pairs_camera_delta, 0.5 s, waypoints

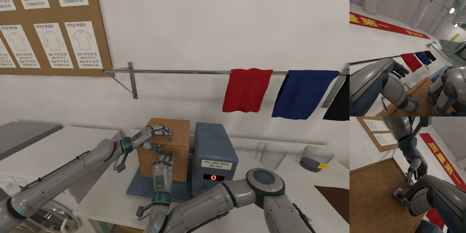R -39 196 513, 24 -15 96, -25 -97 -8, 2, tips 16 41 121, 21 59 122, 4 58 123, -12 56 120, -28 58 108. L -42 107 502, 80 32 51, -48 85 21, 70, tips 15 -5 122, 21 -90 123, 4 -90 123, -12 -91 120, -28 -91 104. Camera 673, 0 -90 -44

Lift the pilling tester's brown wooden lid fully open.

R: position x=+0 y=+0 z=+0 rotation rx=-0.1 ry=+0.1 rz=+0.0 grip=-2 thumb thumb_x=+0 thumb_y=+13 thumb_z=-5 index index_x=+0 index_y=-5 index_z=-1 middle middle_x=+0 middle_y=-6 middle_z=-3 ring ring_x=+0 ring_y=+0 ring_z=+0 little little_x=+0 little_y=+0 little_z=+0 | L: position x=-1 y=-42 z=-9 rotation rx=-0.1 ry=+0.0 rz=-1.1 grip=-1 thumb thumb_x=+0 thumb_y=+0 thumb_z=+0 index index_x=+0 index_y=+0 index_z=+0 middle middle_x=+0 middle_y=-1 middle_z=+0 ring ring_x=+0 ring_y=+0 ring_z=+0 little little_x=+0 little_y=+0 little_z=+0
